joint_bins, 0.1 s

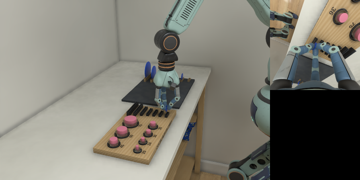R joints -29 26 115 -9 32 35, 370 214 62, 0 0 -100, 100 1 0, 3, tips 0 -10 146, 9 6 146, -6 5 146. Torso joints 256. Base. Camera 122 1093 504, 36 -85 -38, -93 -38 -4

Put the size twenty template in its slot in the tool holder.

128 129 128 128 127 128 0 128 128 128 128 128 128 128 128 128 128 128 128 128
